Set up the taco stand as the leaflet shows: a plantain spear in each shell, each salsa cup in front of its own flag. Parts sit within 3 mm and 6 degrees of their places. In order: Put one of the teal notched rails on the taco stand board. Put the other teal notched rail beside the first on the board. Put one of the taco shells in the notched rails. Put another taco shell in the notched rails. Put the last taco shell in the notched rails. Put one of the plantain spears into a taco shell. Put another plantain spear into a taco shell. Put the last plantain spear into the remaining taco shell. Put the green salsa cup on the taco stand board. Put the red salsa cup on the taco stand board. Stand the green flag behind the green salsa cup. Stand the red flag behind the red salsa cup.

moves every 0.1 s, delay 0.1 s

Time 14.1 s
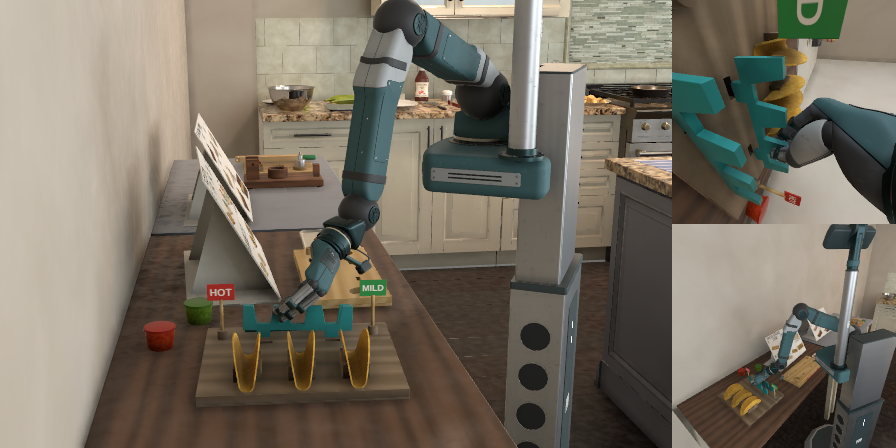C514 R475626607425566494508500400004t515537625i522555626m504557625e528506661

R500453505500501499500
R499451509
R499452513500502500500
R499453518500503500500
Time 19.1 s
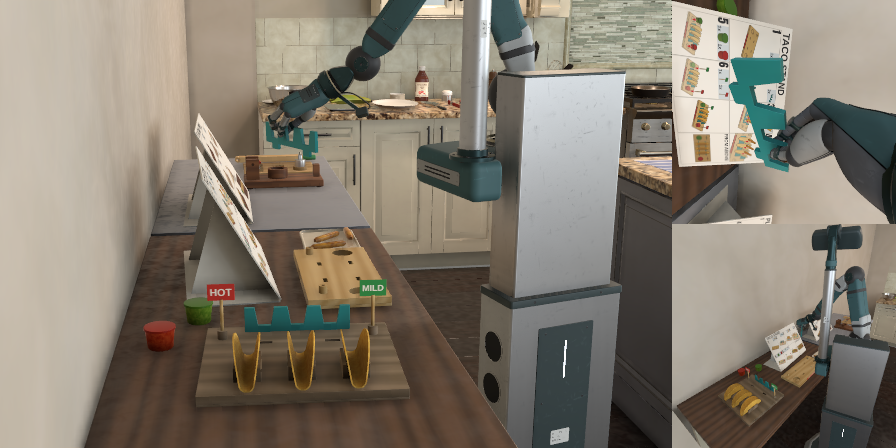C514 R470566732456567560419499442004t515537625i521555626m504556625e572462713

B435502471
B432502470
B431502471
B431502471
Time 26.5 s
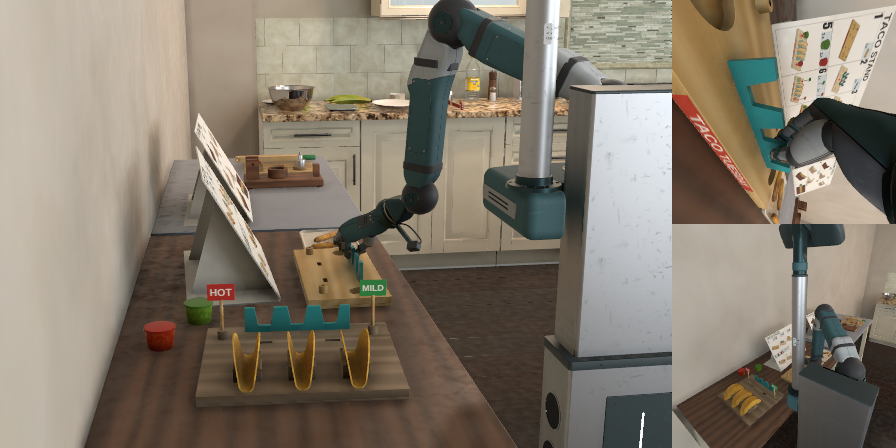C514 R507632715488572568401494488005t515536625i521555627m504557626e555506676

Rt500492499i500511499m500510499
Ri500510499m500508500
Rt500496499i500506499m500504500
Ri500501500
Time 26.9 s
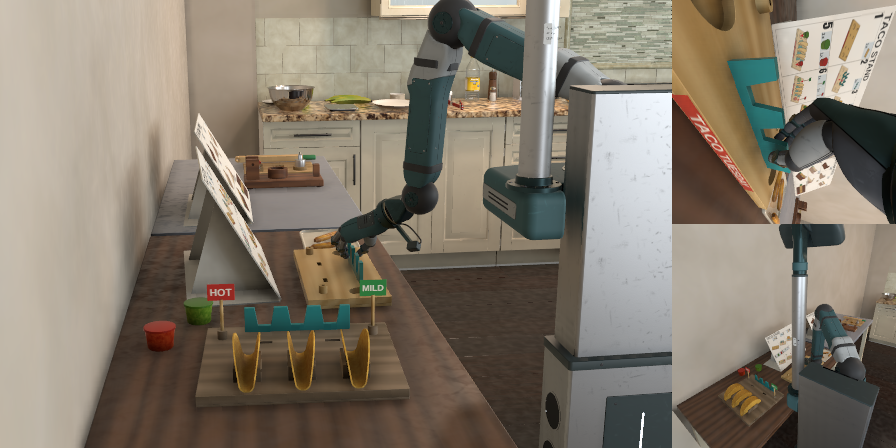C514 R507632715488572568401494488019t515530625i521564626m504565625e555506676

Rt500501500i500499500m500499500
hold
hold
R500492500
R499484499t500499500i500501500m500501500
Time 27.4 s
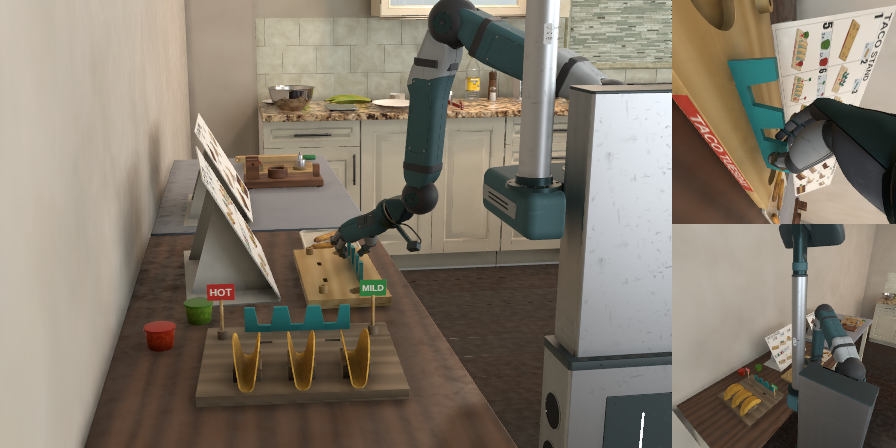C514 R507632715488572568401494488020t515529624i521565626m504565625e555506676

R497475496500499500500
R493467493500498500500
R487459489500497499500
R483455485499495499500
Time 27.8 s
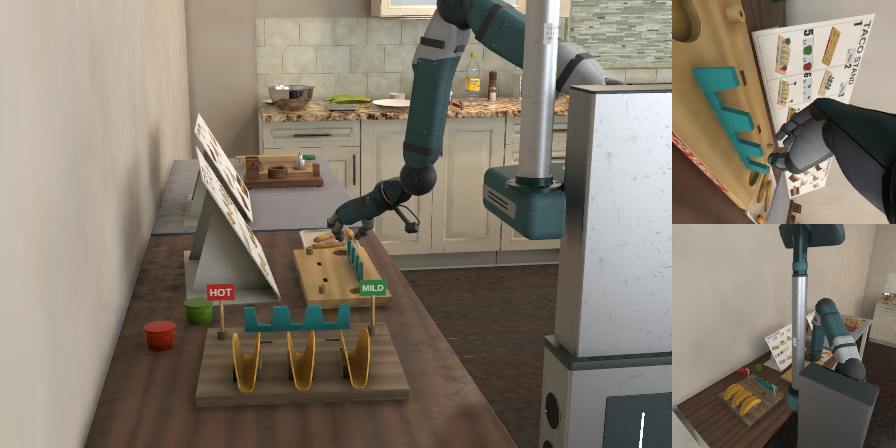C514 R505619712486572568401494486022t515528624i521566626m504566625e559497672

R480454482499495499500
R479454481499495499500
R479454481500494500500
R478454481500494500500
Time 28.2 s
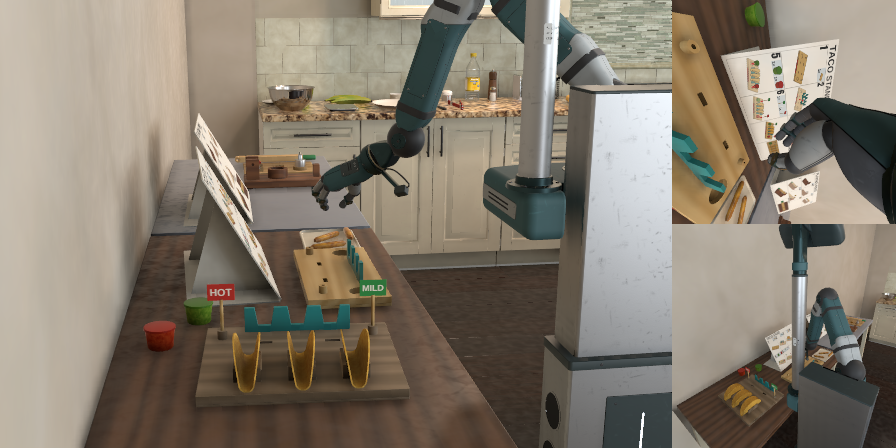C514 R496599705482573566402495478022t515528624i521566626m504566625e567482662

R478455480499495499500
R478455480499495499500
R478455480500495499500
R479457481500495499500
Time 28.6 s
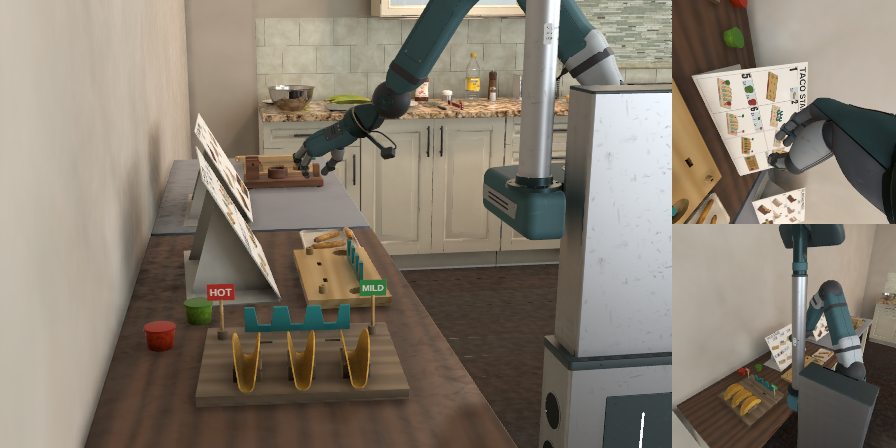C514 R486580697477574564405496471022t515528624i521566626m504566625e576473653

R481463483499496500500
R484470486499497500500
R489479490500498500500
R494487494500498500500
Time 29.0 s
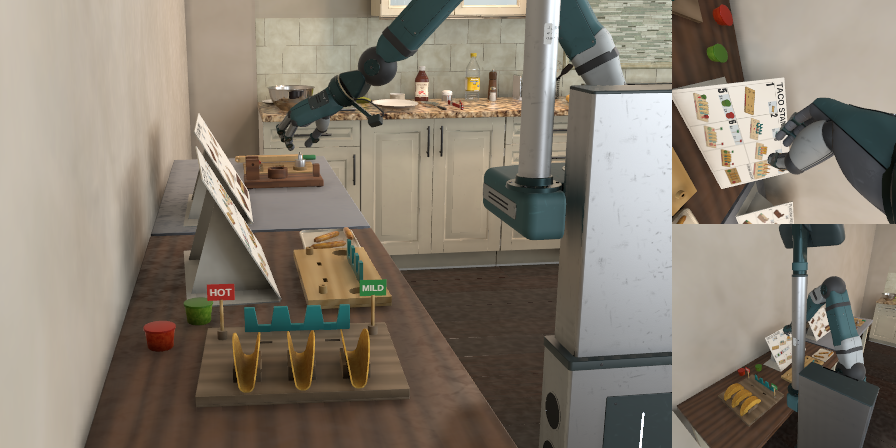C514 R479565690474574562406497465022t515528624i521566626m504566625e582468647

R497494497
hold
hold
hold
